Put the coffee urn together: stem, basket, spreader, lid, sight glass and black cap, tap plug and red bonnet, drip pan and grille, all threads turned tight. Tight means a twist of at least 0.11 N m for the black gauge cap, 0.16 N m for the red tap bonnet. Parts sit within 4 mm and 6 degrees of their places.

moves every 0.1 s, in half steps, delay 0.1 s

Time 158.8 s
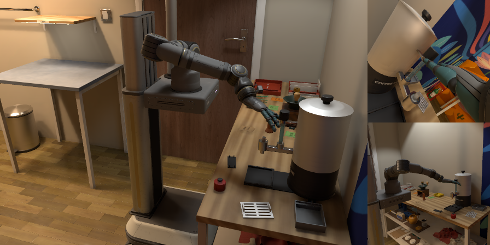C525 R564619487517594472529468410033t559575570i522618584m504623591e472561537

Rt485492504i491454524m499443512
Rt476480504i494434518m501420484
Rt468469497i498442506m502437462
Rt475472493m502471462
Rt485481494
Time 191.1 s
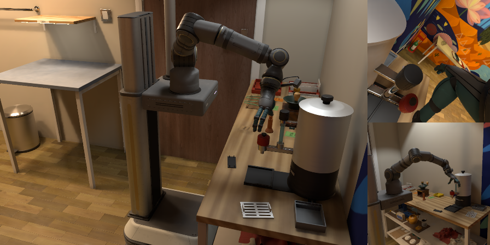C525 R563612480500600500449499414081t512469589i518610589m504610591e504544532

B501441501
B500435500
B501431500
B501429501
B501428501
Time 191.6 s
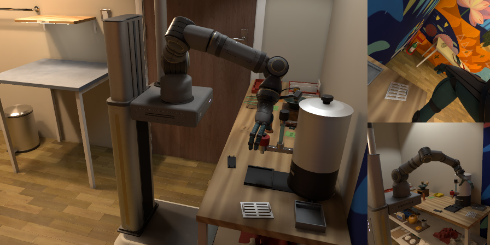C525 R554612450500600500449500414081t512469589i518610589m504610591e495544503

B501429501
B501432501
B501437501
B500444500
B500452500
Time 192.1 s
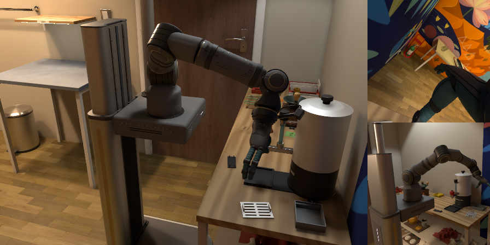C525 R543612414500600500449500414081t512469589i518610589m504610591e484544464

B500462500
B501472501
B500483500
R503498503
hold
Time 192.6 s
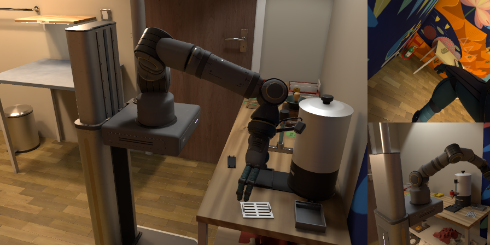C525 R539612399500600500449500414081t512469589i518610589m504611591e480544452

hold
hold
hold
hold
hold
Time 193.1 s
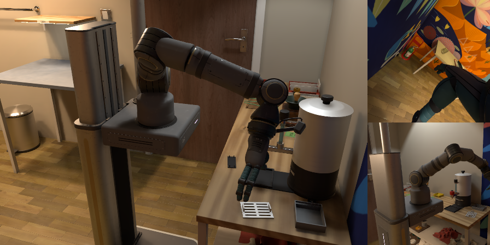C525 R539612400500600500449500414081t512469589i518610589m504611591e480544452

R503504505502506499500t500503503i500497503m500496503
R505508509504514499500t500505504i500496504m500495504
R509516518508524498500i500496504m500495504
R513524525509534495500i500496504m500496503
R515530531511542495500t500502502
R516532535511546495500
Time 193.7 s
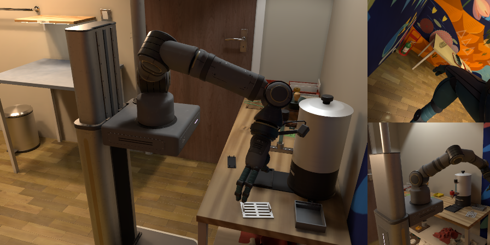C525 R541615403502600504436504423081t512474594i518604595m504604596e484547451

R516534537513548494500t500500499i500497501
R516534537513550494500t500505503i500494503m500497502
R517534539515550494500t500501500i500500499m500500501
R516534537515550494500i500502499m500501500
R517534539515550494500
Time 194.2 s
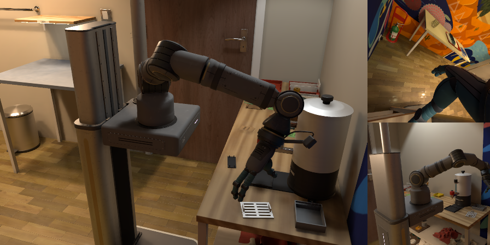C525 R544622410508599511416513448081t513476595i518602596m504603597e490552450

R517536539513550494500t500499500
R517536539513550494500
R516534537513550494500
R516534537515550494500
R518534537515550494500
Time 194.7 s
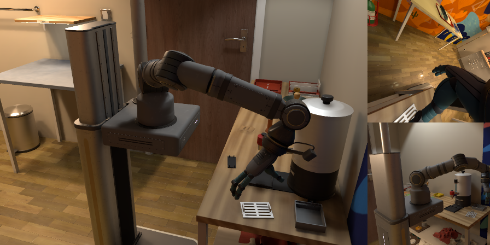C525 R547628417516598515405519476081t513475595i518603596m504604597e494557449

R519534538515550494500
R519534538512550492500
R516534537512550492500e493532489
R516534537512550492500
R518534537515550494500
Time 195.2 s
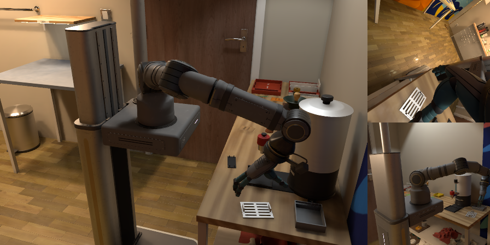C525 R551635425527595517404525514081t513475595i518603596m504604597e495564447

R518532537515550494500
R520532536514550492500
R520532536512550492500
R522532535512550492500
R524530535512550492500
